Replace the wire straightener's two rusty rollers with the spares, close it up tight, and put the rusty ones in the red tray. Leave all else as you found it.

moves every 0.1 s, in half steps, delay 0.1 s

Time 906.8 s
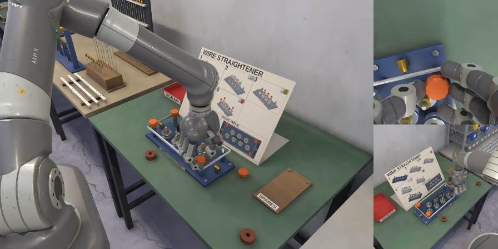C537 R503658420500600501402500480025t500476676i530514676m500524679r470514676e417540412

R501500488498524500500
hold
Rm500488496
R500500498500500500500
hold
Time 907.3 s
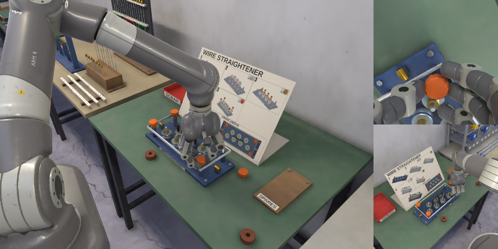C537 R503658420500600501400500490025t500476676i530514676m500525679r470514676e417542413

hold
hold
R500500500
hold
Rt500513496i500498500m500485496r500499500
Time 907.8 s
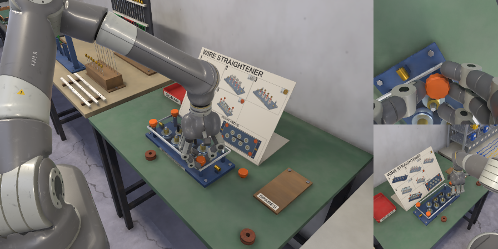C537 R503658420500600501400500490025t500477676i530514676m500525679r470514676e417542413

hold
Rt500512496i500499500m500486496
Rt500506498m500493498
Rt500499500i500501500m500499500r500501500
Rt500498500i500503500m500501500r500503500
Rt500497500i500505500m500503500r500504500
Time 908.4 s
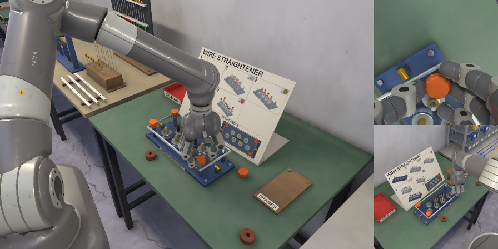C537 R503658421499600501400499490027t500475676i530514676m500526679r470514676e417542413

R500500498t500496499i500506500m500504499r500505500
Rt500491500i500513501m500508499r500512501
Rt500488500i500516502m500508500r500516502
Rt500491501m500505500r500514502
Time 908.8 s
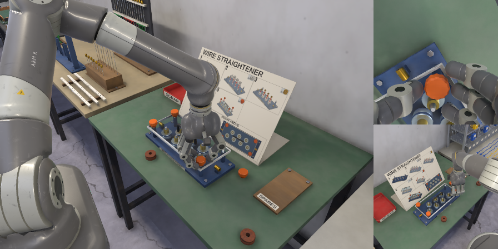C537 R503658420500600501400500490041t500468676i530526677m500533678r470525677e417542413

Rt500495500i500508501r500509501
Ri500504500
Rr500502500
hold
R500488496
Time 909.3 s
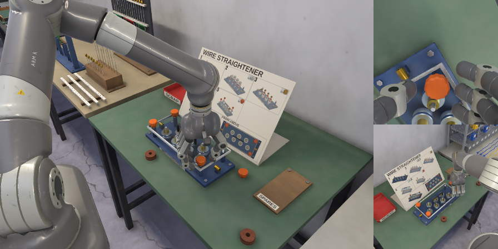C537 R503658420500600501400500490048t500463676i530534678m500535679r470534678e417542413

R499468492498498500500
R499462492500468500500
R504468496500424500500
R514476499500398500500
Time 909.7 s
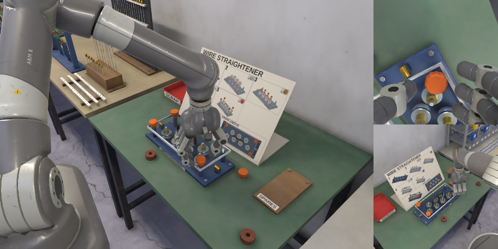C537 R503652419500600500404500473048t500463676i530534678m500535679r470534678e418534407

R520484500500392500500
R528490501500390500500
R536496502500390500500
R546504501500390500500
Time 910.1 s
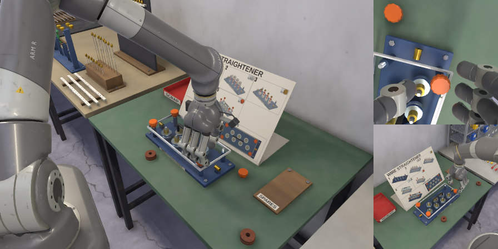C537 R508649419500600500456500410048t500463676i530534678m500535679r470534678e431524399

R552510501500390500500
R558514500500392500500
R562520502502394500500
R561524502502394500500
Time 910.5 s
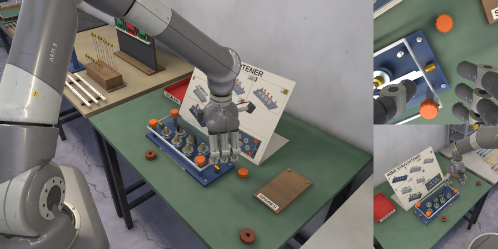C537 R520652419500600499537499407048t500463676i530534678m500535679r470534678e448523394

R558526500502394500500
R550526501502392500500
R542528500502390500500
R534528501502392500500
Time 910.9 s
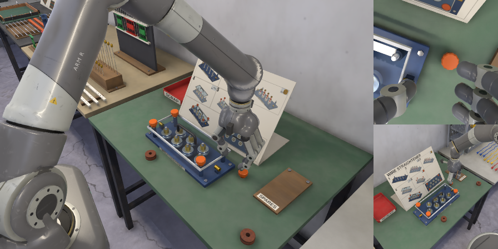C537 R532658420500600500594500465048t500463676i530534678m500535679r470534678e464526390

R526528501502392500500
R518530500500396500500e540512482
R510530499500404500500e535512484
R504526500502430500500e527508487
